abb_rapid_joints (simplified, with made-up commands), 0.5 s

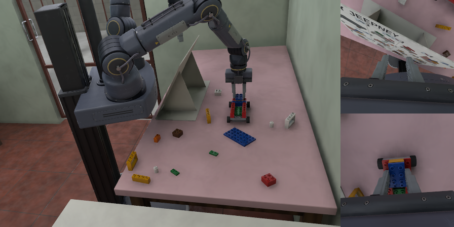R joints -7 70 11 77 -43 46 -25, 537 -40 808, 0 0 -100, 94 -33 0, 31. L joints -32 9 -9 123 -21 57 36, 322 138 1057, 0 0 -100, 0 -100 0, 36. Torso joints 574. Base. Camera 198 -1153 1417, 2 87 -50, 99 -10 -14
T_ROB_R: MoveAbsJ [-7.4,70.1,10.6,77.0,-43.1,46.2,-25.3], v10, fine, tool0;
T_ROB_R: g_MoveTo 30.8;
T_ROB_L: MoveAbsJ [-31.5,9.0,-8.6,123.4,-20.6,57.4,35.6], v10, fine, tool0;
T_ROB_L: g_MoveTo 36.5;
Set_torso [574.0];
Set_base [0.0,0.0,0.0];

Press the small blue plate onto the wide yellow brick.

T_ROB_R: MoveAbsJ [-7.2,71.8,10.2,76.1,-43.4,45.4,-25.4], v20, fine, tool0;
T_ROB_R: g_MoveTo 0.2;
T_ROB_L: MoveAbsJ [-31.4,9.2,-8.6,123.1,-20.5,57.5,35.5], v10, fine, tool0;
